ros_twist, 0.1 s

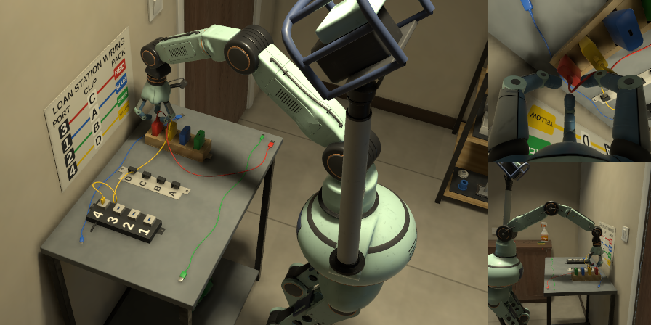R 621 -138 101, 6 2 -100, -29 96 0, 30, tips 0 -21 133, 23 13 133, -18 11 133. Base. Camera -126 1216 1435, 22 -67 -70, -93 -36 5

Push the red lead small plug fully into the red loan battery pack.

twist: {linear: {x: 0.036, y: 0.036, z: 0.178}, angular: {x: 0.00, y: 0.00, z: 0.00}}
gripper: {position: 0.028}
thumb: {thumb_x: 0.000, thumb_y: 0.000, thumb_z: 0.000}
index: {index_x: -0.030, index_y: -0.014, index_z: -0.008}
middle: {middle_x: 0.000, middle_y: 0.000, middle_z: 0.000}
cmd_vel: {linear: {x: 0.000, y: 0.000}, angular: {z: 0.00}}
